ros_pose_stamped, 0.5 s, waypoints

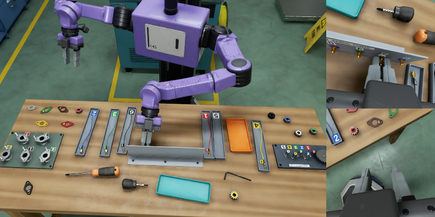R 418 -330 153, 37 0 -93, 0 -100 0, 38. L 640 103 40, 66 8 -75, 29 -95 14, 8. Base. Camera 1128 356 950, -59 -22 -78, -34 94 0
right_pose: {position: {x: 0.4177, y: -0.3295, z: 0.1534}, orientation: {x: 0.982, y: -0.001, z: 0.190, w: 0.000}}
right_gripper: {position: 0.0379}
left_pose: {position: {x: 0.6399, y: 0.1029, z: 0.0404}, orientation: {x: 0.921, y: 0.162, z: 0.353, w: 0.017}}
left_gripper: {position: 0.0077}
base: {forward: 0.0000, left: 0.0000, turn_left: 0.000}

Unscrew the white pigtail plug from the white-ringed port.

right_pose: {position: {x: 0.4189, y: -0.3301, z: 0.1527}, orientation: {x: 0.982, y: -0.001, z: 0.190, w: 0.002}}
left_pose: {position: {x: 0.6386, y: 0.1023, z: 0.0408}, orientation: {x: 0.782, y: 0.292, z: 0.365, w: 0.412}}
left_gripper: {position: 0.0000}
base: {forward: 0.0001, left: 0.0000, turn_left: 0.000}
